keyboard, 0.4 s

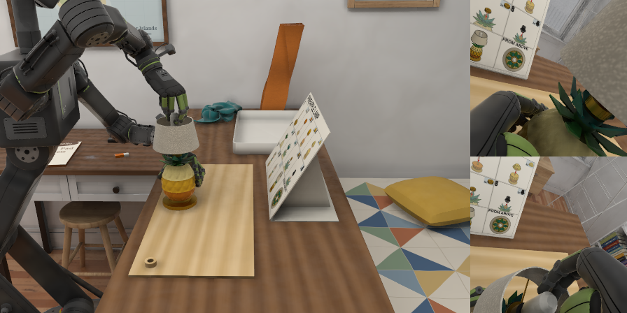R -174 375 1213, 0 100 2, 79 1 -62, 18, tips 14 30 124, 24 64 125, 6 62 124, -10 40 60, -21 40 54. L -172 561 1222, -14 34 -93, -99 0 15, 96, tips 15 9 124, 21 -104 125, 4 -101 126, -12 -100 122, -28 -98 106. Base. Camera 650, 0 38 93, 100 1 0

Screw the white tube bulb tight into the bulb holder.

R> a1 f1 s1 e49 x15 thumb 1 1 0 ring 0 1 -3 little -1 2 -3 L> x14 middle -1 0 -1
